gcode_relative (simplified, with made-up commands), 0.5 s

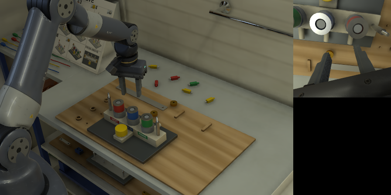R 553 145 897, 0 0 -100, -54 84 0, 44. Base. Camera -160 -925 1768, 48 66 -57, 78 -62 -7

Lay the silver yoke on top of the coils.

G91 G1 X69.1 Y93.0 Z-39.0 A-0.2 B-0.3 C45.4 S42.1
